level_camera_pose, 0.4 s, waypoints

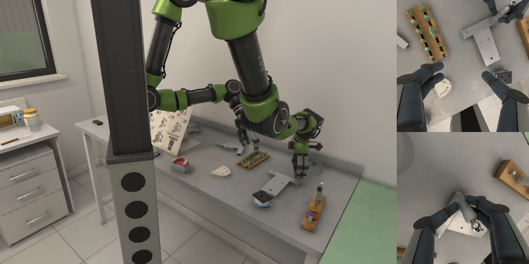R 408 589 895, -1 96 -26, -1 -26 -96, 11, tips 0 -15 145, 12 12 146, -12 13 147. L 215 488 944, 26 97 0, 31 -9 -94, 69, tips 0 44 145, 12 -43 147, -12 -43 147. Base. Camera 639, 0 41 91, 100 0 0
R602647474499596474499474404011t500500500i500500500m500500500 L554622486526597500531491406069t500500500i500500500m500500500 B500500500

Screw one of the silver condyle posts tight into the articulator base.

R603647474488597477452474416000t500507497i500495498m500493497 L554622486526597500531491405070i500500499m500500499
